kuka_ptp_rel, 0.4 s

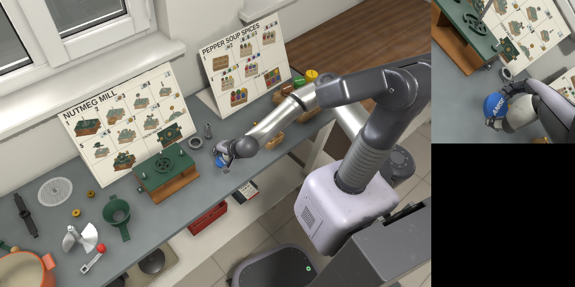R joints 98 9 64 110 48 67 -78, 428 122 59, 1 0 -100, 97 25 0, 44, tips 13 12 105, 20 69 105, 4 68 105, -8 34 51. Torso joints 696. Base. Camera -162 418 1019, 55 -25 -79, -41 -91 0

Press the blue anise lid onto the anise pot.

PTP_REL {A1 7.79, A2 14.88, A3 0.63, A4 8.11, A5 5.87, A6 -1.08, A7 -5.72}
GRIP(29.1)
SET_ring({ring_x 0.0, ring_y 0.5, ring_z -1.4})
SET_torso({t1 -1.4})
